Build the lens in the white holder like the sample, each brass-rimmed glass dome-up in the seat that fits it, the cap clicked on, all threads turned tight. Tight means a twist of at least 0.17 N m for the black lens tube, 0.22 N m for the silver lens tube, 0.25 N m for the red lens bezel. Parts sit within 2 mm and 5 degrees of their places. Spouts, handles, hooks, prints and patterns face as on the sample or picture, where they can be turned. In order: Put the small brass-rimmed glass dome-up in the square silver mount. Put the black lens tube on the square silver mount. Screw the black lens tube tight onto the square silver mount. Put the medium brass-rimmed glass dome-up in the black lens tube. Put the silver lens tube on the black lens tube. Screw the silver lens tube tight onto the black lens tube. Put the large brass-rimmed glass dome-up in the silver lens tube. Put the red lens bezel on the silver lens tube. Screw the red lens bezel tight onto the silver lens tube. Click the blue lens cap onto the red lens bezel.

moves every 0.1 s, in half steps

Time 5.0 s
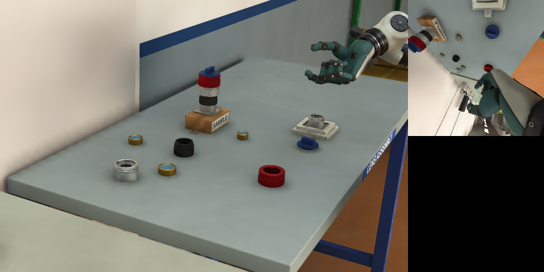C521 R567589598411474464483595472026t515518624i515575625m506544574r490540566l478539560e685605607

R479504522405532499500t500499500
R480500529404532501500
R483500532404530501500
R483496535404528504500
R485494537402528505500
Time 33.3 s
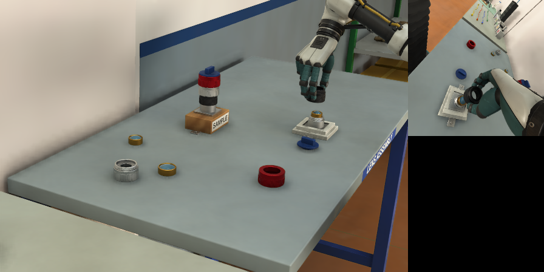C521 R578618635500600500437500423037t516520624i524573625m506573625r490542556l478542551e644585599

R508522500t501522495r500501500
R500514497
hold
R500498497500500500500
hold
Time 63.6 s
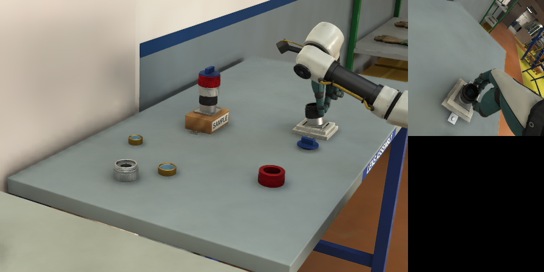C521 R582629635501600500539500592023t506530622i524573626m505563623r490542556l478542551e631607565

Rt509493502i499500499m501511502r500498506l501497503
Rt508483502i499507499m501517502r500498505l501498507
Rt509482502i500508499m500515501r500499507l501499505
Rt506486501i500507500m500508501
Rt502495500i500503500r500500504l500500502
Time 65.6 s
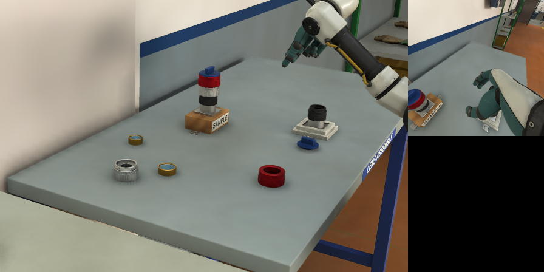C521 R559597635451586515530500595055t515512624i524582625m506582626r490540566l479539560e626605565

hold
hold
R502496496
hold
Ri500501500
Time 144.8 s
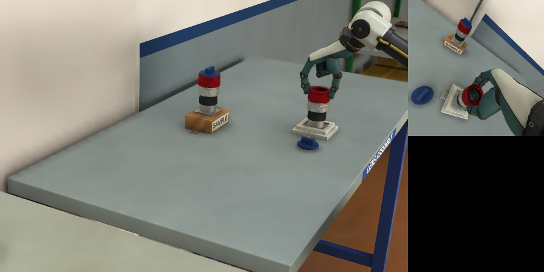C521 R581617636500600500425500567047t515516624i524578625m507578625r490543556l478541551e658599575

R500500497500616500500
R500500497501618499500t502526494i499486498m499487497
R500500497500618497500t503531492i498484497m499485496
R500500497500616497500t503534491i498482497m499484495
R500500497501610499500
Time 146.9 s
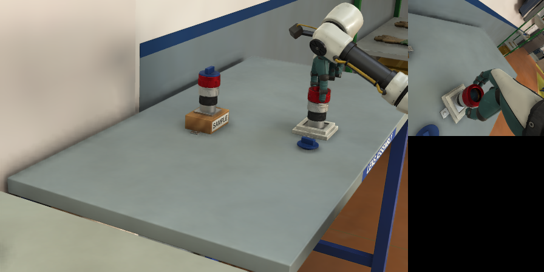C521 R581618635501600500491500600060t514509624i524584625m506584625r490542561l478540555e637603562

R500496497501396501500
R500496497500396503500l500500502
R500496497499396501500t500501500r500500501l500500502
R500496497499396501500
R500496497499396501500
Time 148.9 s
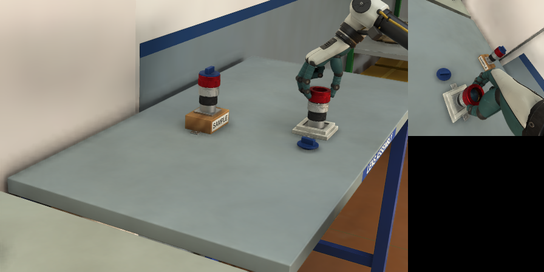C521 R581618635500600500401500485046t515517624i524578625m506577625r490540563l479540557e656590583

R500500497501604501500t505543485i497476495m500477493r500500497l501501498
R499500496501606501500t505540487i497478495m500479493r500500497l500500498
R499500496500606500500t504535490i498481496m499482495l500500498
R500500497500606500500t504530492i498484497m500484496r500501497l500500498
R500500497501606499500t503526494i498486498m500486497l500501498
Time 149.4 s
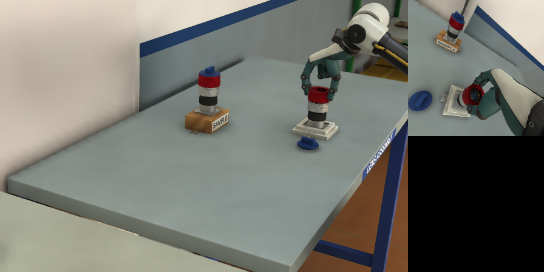C521 R581618635500600499434500576046t515516624i525578625m506577625r490541558l479540553e653602570

R500500497501606499500t503524495m500487497
R500500497501606499500t502524495i498487498r499501499l500501499
R500500497501606499500t502526495i498486498
R500500497500606497500t503530493i498484497m500485496r499501499
R500498497500596500500t503534491i498482496m500483495r500501499
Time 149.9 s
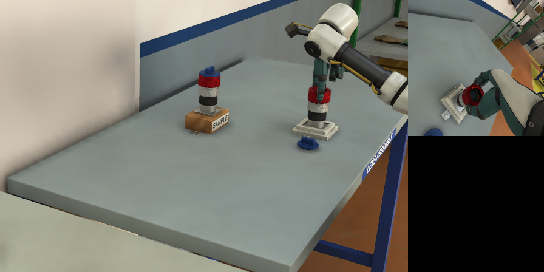C521 R581618635500600500522500598047t515515624i524577625m506577625r490542556l478542551e630600560

R499498496501570499500t504536490m500482495
R500498497501542499500i497482496
hold
hold
hold
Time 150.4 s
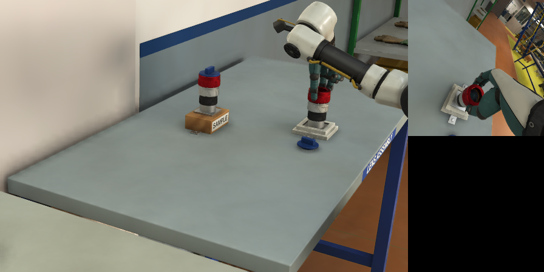C521 R581618635500600500554500584046t515515624i524577625m506577625r490543556l478542551e622595560

R500496497t502522496i499489498m500490497
R500494497500498500500t500504500i500498500m500498500
R500494497500492500500t500498500i500502500m500502500
R500494497500480500500t500496500i500504500m500503500
R502494496500448500500t500493500i500507500m500507500r500499501l500499501
R502494496501418501500t500495500m500506500r500497503l500500503
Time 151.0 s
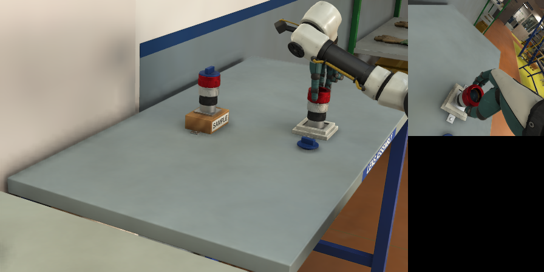C521 R580618635500600499538500593056t515510625i524582625m506581626r490542556l478542551e626598560

R503496497501402501500t500499500i500502500m500503500r500498506l500499503
R501496499500398500500l501498506
R501496499500396500500t500502500i500499500m500499500r500500503
R500496497501396501500r500500502l500500503
R500496497500396503500r500500502l500500502
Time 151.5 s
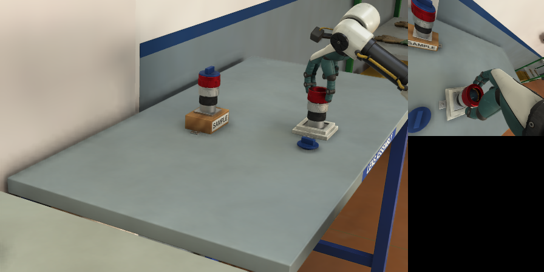C521 R581618635501600500450500587059t515510625i524584625m506584626r490540563l479539558e648603567

R500496497499396501500r500500502
R500494497499398501500r500500502
R500494497499398501500r500500502
R500494500499398501500
R500496500499396501500
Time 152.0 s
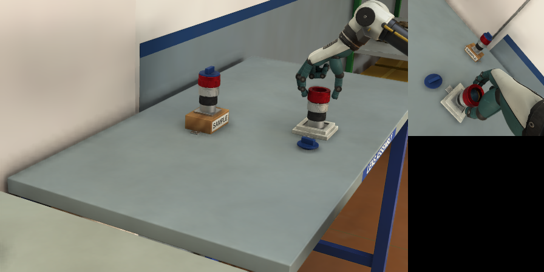C521 R581618635501600500401501513059t515510625i524584625m506584626r490540566l478539559e659593581

R500496500499398501500
R500496497499404501500
R500494497501418501500
R502494496501436501500t500504500i500495500m500495500
R502494496500458500500t500503500i500499500m500498500
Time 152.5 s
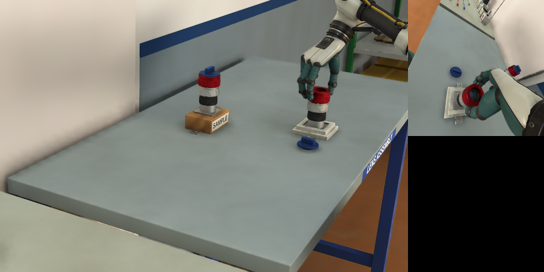C521 R581618636500600500421500439057t515511625i524583625m506582626r490540566l478539559e640579587

Rt501517498i499492499m500492498r500500498l500500499
R502498496501510499500t500504500i500495500m500494500r500501500l501500500
R502500496500532500500t499498500i500499500m501500500r500500501
R503500497500560500500t501517497i499492499m500492498r500500499l500500499
R503500497500582500500t503536490i498485497m499484495r500500497l500500497
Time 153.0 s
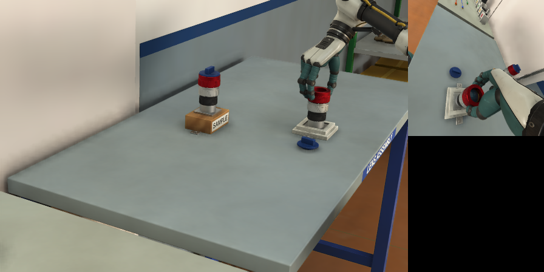C521 R580618635500600500413500451049t515515624i524578625m507579625r490540566l479539559e645582586

R503500497500594500500t505547483i498478495m499478493
R502498496500598500500t505545484r500500497l501501498
R499498496500600500500t505545483i497476495m500476493r500500497l501501498
R499498496503604500500l500500498
R499498496503604500500t505542485i497478495m499478493r500500497l500500498
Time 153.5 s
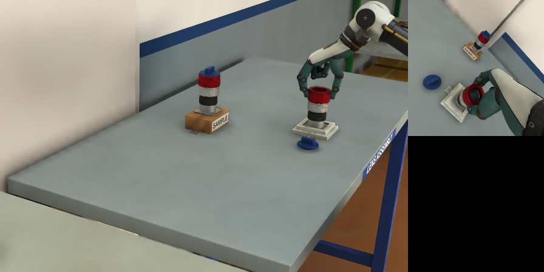C521 R581618635500600500406500534046t515517624i524578625m506578625r490540561l479540555e660595578

R500498497500606500500t505538488i498480496m499481494l500500498
R499498499500608500500t504533491i498483497m500483496r500501497l500501498
R499498499501606499500t504530492i498484497m500485496l500501498
R500498497501606499500t503528494i498486498m500486497
R500498497501606499500t503526494i498487498m500487497r499501499l500501499
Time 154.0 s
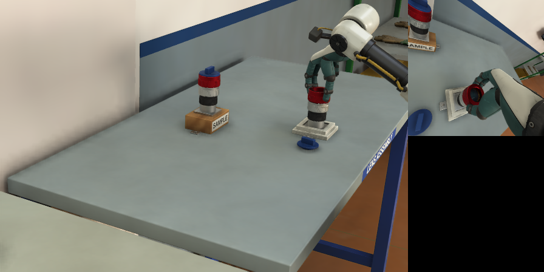C521 R581618635499600500472500596046t516516624i524578625m506578625r490541557l478541552e643604564

R500498497500606497500
R500498497500606497500t502527494r500501499
R500498497501590499500t503533491i498483497m500484496r500502499
R500498497501560499500t503537489i498482496m500483495
R500498497500532500500m500482495
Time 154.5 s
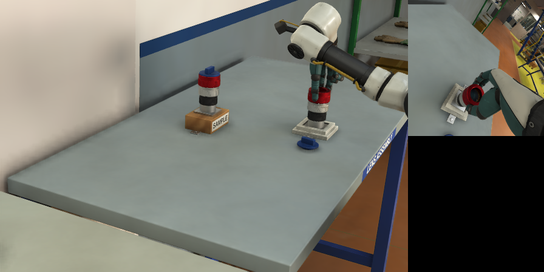C521 R581618635500600500549500587046t515516624i524578625m506578625r490543556l478542551e623596560

hold
hold
Rt504535490i498483497m500484495
R500494497500498500500t502517497i499492499m500492498
R500492497500496500500t500499500i500501500m500500501
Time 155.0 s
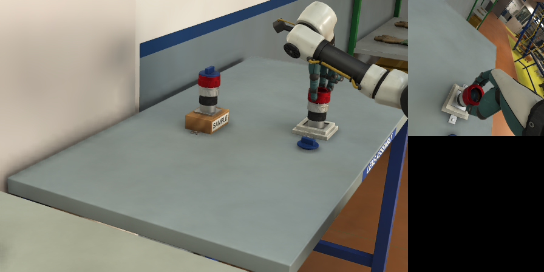C521 R581618635500600500553500585047t515516624i524578625m505578625r490543556l478542551e622595560

R501492499500490500500t500498500i500502500m500502500
R501494499500480500500t500496500i500504500m500504500
R503494497500450500500t500493500i500506500m500507500r500498502l500499502
R502496496500418500500t499495500i500504500m501505500r500499504
R503496497501400501500t500498500i500501500m501501500r500497504l501498505
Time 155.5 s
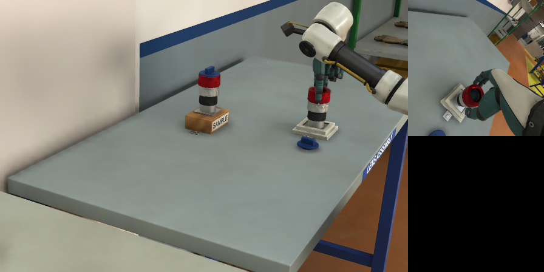C521 R581618635500600499512500599061t515508624i524584625m506585626r490542559l478541553e630600560

R501496499501398501500t500501500r500499506l500499504
R500496497500398500500r500500504l500500503
R500496497500398500500t500501500r500501503l500500502
R500496497499396501500t500501500r500500502
R500496497499396501500r500500502l501500501
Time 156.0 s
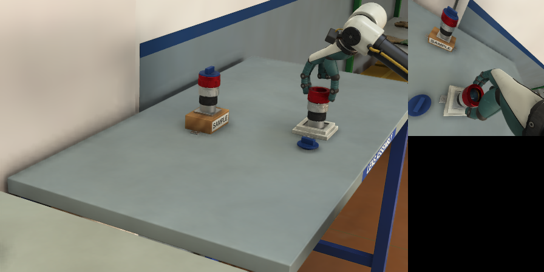C521 R581618635501600500428501570059t515510624i524584625m506584626r490541564l478540558e652602570

R500494497500396503500l501500501
R500494497500396503500r500499501
R501496499499398501500l500499501
R500496500499398501500
R500494500499400501500
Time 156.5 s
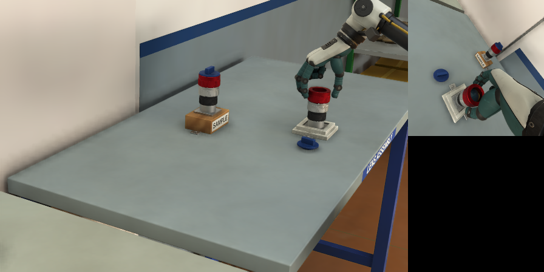C521 R581618635500600500401500485059t515510624i524584625m506584626r490540566l478539559e657590583

R499494499499402501500
R499496496500416500500
R500494494500434500500t500505500i500495500m500495500
R503494494500460500500t500503500i500498500m500498500
Rt501518498i499491499m500491498r500501498l501500499
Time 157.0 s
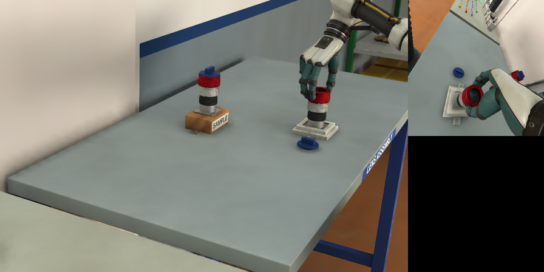C521 R580618635500600499424500434053t515512625i524581625m506581626r490540566l478539559e638577587

R503498497501510499500t500499500i500495500m500495500r500501500l501500500
R501502499501530499500t500501500i500499500m500499500r500500501
R501502499501558499500t501519497i499492499m500491498r500500499l500500499
R503500497500582500500t503538490i498484497m499484495r500500497l500500498
R502498496501596501500t504547483i498478495m499478493l500500497
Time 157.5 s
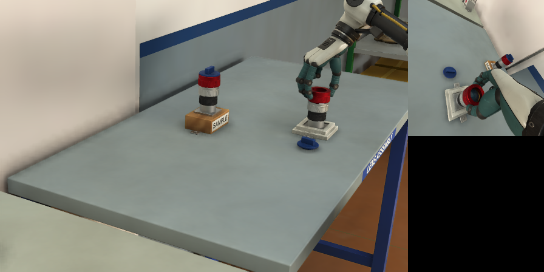C521 R581618635501600500404501473046t515517624i524578625m506579625r490540563l479539557e649585585

R502498496501598501500t504545484r500500497
R500498497501602501500t504545483i498475494m500476492r500500497l501501498
R500498497500604500500i497476494r500500497l501501498
R497498497500606500500t504541485i497478495m499478493r500500497l500501498
R499498499501606501500t504537488i497480496m499480494l500500498
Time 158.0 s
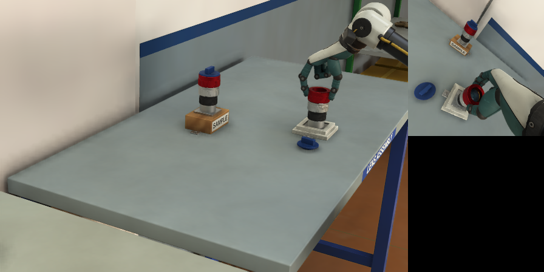C521 R581618635500600499419501559046t515517624i524578625m506579625r490540559l479540554e658598576

R500498497501606501500t504533490i498483497m499483495r500501497l500500498
R500498497501606499500t503530492i498484497m499484496l500501498
R500498497501608499500t502528493i498485498
R500498497501604499500m500485497r499501499l500501499
R501498499500606497500t502527494
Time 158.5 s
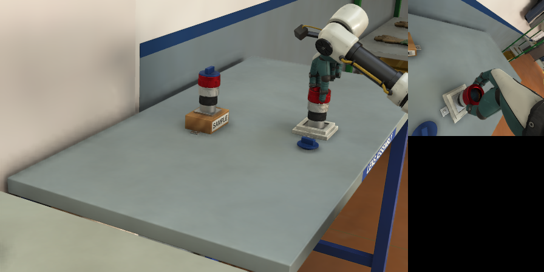C521 R581618635499600500500500600047t516516624i523578625m506578625r490542557l478541551e638603562

R501498499500604497500t502528493m500485496r500501499
R500498497501588499500t502530492i499485497r500502499
R500498497501560499500
R502498496500532500500t502533491i499483497m500483495
R502498496500512500500t503535490i498483497
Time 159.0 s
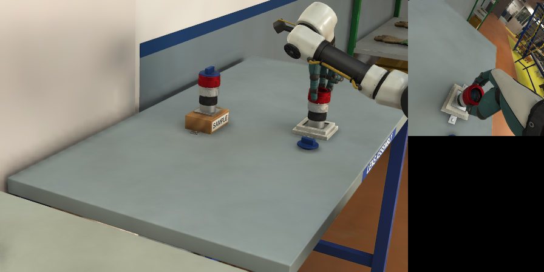C521 R581618635500600500554500584046t515516624i524577625m506578625r490543556l478542551e622595560

hold
Rt503534490
hold
R500496497t502524495i499488498m499488497
R500494497500498500500t500507499i500496499m500496499
R500492497500496500500t500499500i500501500m500501500
R500492497500490500500t500497500i500503500m500503500
R501492499500478500500t500494500i500505500m500505500
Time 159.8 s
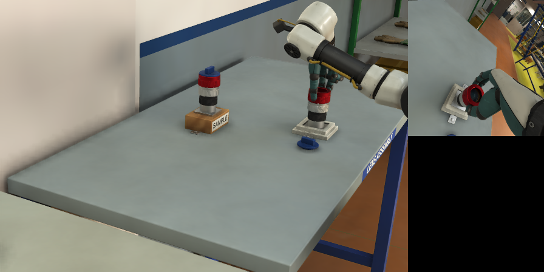C521 R581618635500600500551500586051t516513624i524580625m506580625r490543556l478542551e623595560

R501494499500446500500t499494500i500506500m500506500r500499502l501498503
R503496497500416500500t500497500i499503500m500502500r500498506l501498506
R503496497501400501500r500499504
R501496499501398501500t500501500i500499500r500498506l500500502
R500496497500396500500i500499500l500500502
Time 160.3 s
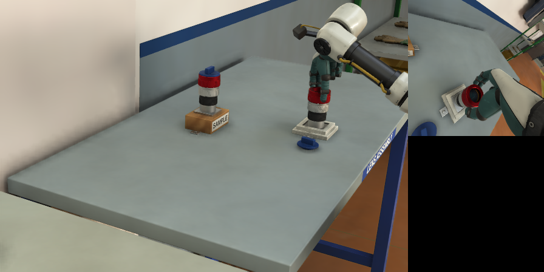C521 R581618635501600500484500599060t515509624i524584625m506584625r490541562l479539557e639603562

R499496496499396501500
R500494497499398501500r500500502l500500502
R500496497500398503500l500500502
R500496497500396503500
R500496497499396501500
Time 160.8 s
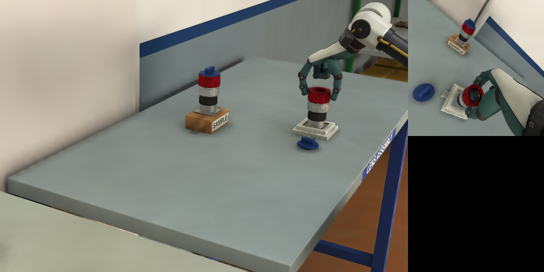C521 R581618635501600501411500546059t515509624i524584625m506584625r490540566l478539559e659598576

R501494499499396501500
R500494500499398501500
R500494500499398501500
R499496499499402501500
R499496496500418500500
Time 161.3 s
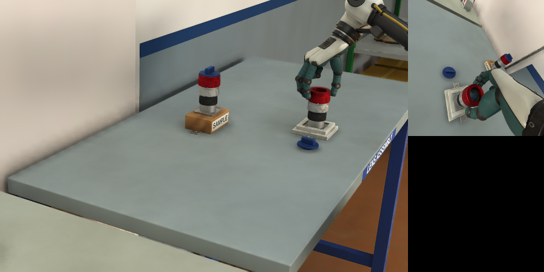C521 R581618636500600500409500459059t515509624i524583625m506584625r490540566l478539560e648584586

R500494494500436500500t500506500i500494500m500494500
R503494494500462500500t500505500i500498500m500498500
Rt501519498i499491499m500491498r500500498l501500498
R503498497500512500500t500499500i500495500m500495500r500500501l501500500
R500500497501536499500t500502500i500498500m500499500r500500501
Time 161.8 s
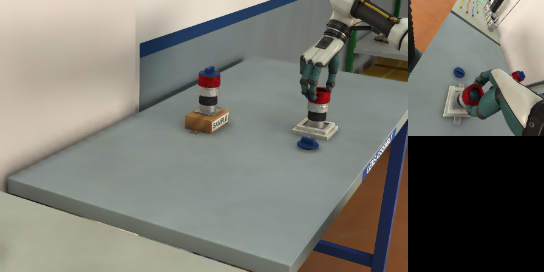C521 R581618635500600499424499436049t515514624i523579625m506579625r490540565l479539559e638577587

R501500499501562499500t501521496i499491499m500491498r500500499l500500499
R503500497500582500500t503540489i498483497m499484495r500500497l500500497
R503500497501594501500t505547483i498478495m499479493
R502498496501600501500t505545484i498477495r500500497l501500497
R499498496500602500500t505546483i498475494m500477492r500500497
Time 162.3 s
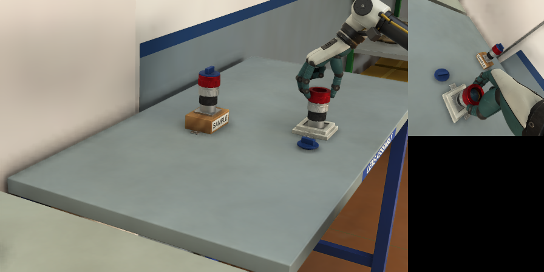C521 R581618635500600500400500500046t515517624i524578625m506578625r490540563l479539556e658591582

R499498496500604500500t505544484m500477493r500500497l500501498
R499498496500606500500t505542486i498477495m500479494r500500497l500500498
R499498496501606501500t504537488i498480496m499481495l500500498
R499498496503606500500t504533491i498483497m499484496r500501497l500501498
R500498497501608499500t503529492i498485497m499486496
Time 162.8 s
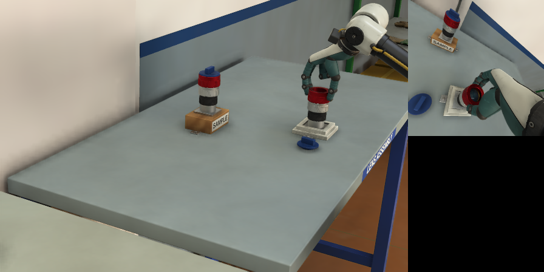C521 R581618635500600500440500580047t515516624i524578625m506578625r490540558l479540553e652602569

R499498499501606499500t503527494i498486498m500487497l500501499
R499498499501606499500t503526494r499501499l500501499
R500498497501606499500t503528494i498485498
R500498497500606500500t503530492i498484497m500486496r500502499
R500498497501586499500t504534491i498482497m500484496
